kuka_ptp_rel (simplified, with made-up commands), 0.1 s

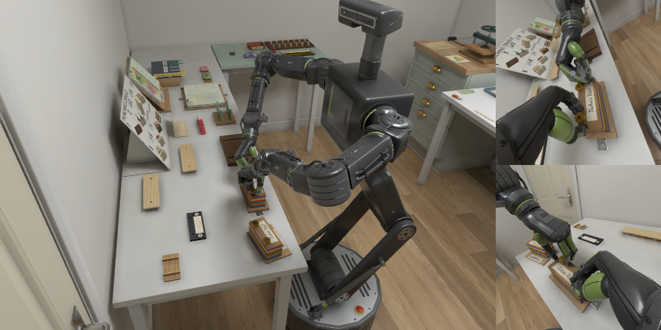R joints 79 57 -114 118 76 -8 49, 370 -63 79, -30 65 -70, 90 43 2, 0, tips 16 41 124, 23 50 125, 5 45 121, -10 41 61, -21 40 55. L joints 92 37 -114 116 70 -35 19, 396 32 80, 0 2 -100, -36 93 2, 26, tips 15 -26 125, 23 -68 125, 7 -67 125, -10 -40 66, -21 -39 60. Torso joints 473. Base. Camera 636 999 927, -18 -78 -60, -98 21 1

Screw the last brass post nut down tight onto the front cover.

L: PTP_REL {A1 -2.93, A2 -0.15, A3 2.91, A4 2.49, A5 -8.66, A6 -7.16, A7 13.23}
L: GRIP(25.4)
